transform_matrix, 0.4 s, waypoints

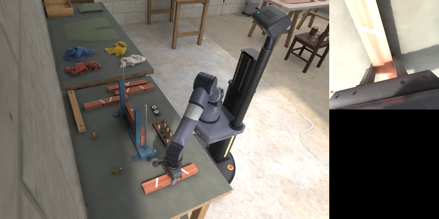R 494 330 776, 0 0 -100, 3 -100 0, 45. Base. Camera 841 846 1789, -35 -66 -67, -91 41 7
matrix: 1.000 0.025 0.002 0.494 0.025 -1.000 -0.001 0.330 0.002 0.001 -1.000 0.776; gripper: 0.045
base: 0.000 0.000 0.000

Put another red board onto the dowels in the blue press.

matrix: 0.999 0.038 0.013 0.493 0.038 -0.999 -0.005 0.328 0.012 0.005 -1.000 0.806; gripper: 0.035
